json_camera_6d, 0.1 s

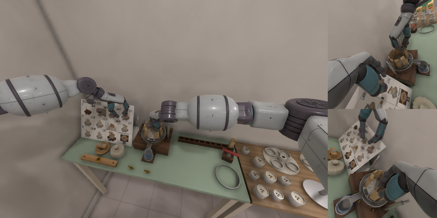R -48 119 728, -1 76 65, -44 -59 68, 2, tips 21 47 153, 33 71 154, 9 70 154. L -271 33 737, 0 78 62, -84 34 -42, 20, tips 22 -38 153, 33 -78 154, 9 -78 155. Base. Head 6 38. Camera 746, 0 -79 -62
{"right": {"position": [-0.048, 0.119, 0.728], "rotation": [-0.897, 0.280, -0.343, -0.442, -0.587, 0.678], "gripper": 0.002, "thumb": [0.021, 0.047, 0.153], "index": [0.033, 0.071, 0.154], "middle": [0.009, 0.070, 0.154]}, "left": {"position": [-0.271, 0.033, 0.737], "rotation": [0.537, 0.525, -0.660, -0.843, 0.336, -0.419], "gripper": 0.020, "thumb": [0.022, -0.038, 0.153], "index": [0.033, -0.078, 0.154], "middle": [0.009, -0.078, 0.155]}, "base": [0.000, 0.000, 0.000], "head": [0.106, 0.667]}

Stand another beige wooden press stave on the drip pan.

{"right": {"position": [-0.048, 0.124, 0.732], "rotation": [-0.897, 0.279, -0.342, -0.442, -0.588, 0.678], "gripper": 0.001, "thumb": [0.023, 0.067, 0.146], "index": [0.032, 0.062, 0.151], "middle": [0.008, 0.060, 0.150]}, "left": {"position": [-0.271, 0.033, 0.737], "rotation": [0.537, 0.525, -0.660, -0.844, 0.336, -0.419], "gripper": 0.020, "thumb": [0.022, -0.038, 0.153], "index": [0.033, -0.079, 0.154], "middle": [0.009, -0.078, 0.155]}, "base": [0.000, 0.000, 0.000], "head": [0.106, 0.668]}
